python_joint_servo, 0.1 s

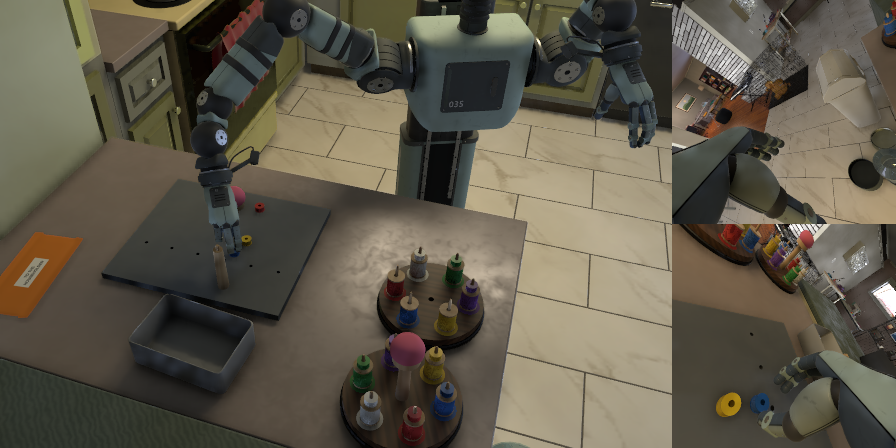R joints 152 39 -49 89 -36 -24 -47, 434 -550 53, 0 0 -100, 99 16 0, 32, tips 12 17 104, 20 62 105, 5 61 105, -8 34 55. L joints 169 23 49 111 67 -28 2, 446 167 280, 0 0 -100, -96 -29 0, 81, tips 13 10 103, 18 -89 104, 3 -89 105, -11 -90 102. Torso joints 718. Base. Camera 1383 -436 910, -75 7 -66, 9 100 0
right.servo_j([2.653, 0.679, -0.847, 1.559, -0.636, -0.412, -0.823])
right.gripper.move(0.032)
right.move_thumb(0.012, 0.017, 0.104)
right.move_index(0.020, 0.062, 0.105)
right.move_middle(0.005, 0.061, 0.105)
right.move_ring(-0.008, 0.034, 0.055)
left.servo_j([2.954, 0.393, 0.850, 1.943, 1.165, -0.481, 0.029])
left.gripper.move(0.081)
left.move_thumb(0.013, 0.010, 0.103)
left.move_index(0.018, -0.089, 0.104)
left.move_middle(0.003, -0.089, 0.105)
left.move_ring(-0.011, -0.090, 0.102)
torso.move(0.718)
base.move(0.000, 0.000, 0.000)

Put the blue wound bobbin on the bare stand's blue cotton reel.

right.servo_j([2.650, 0.680, -0.845, 1.559, -0.636, -0.410, -0.824])
right.move_middle(0.005, 0.062, 0.105)
right.move_ring(-0.008, 0.033, 0.055)
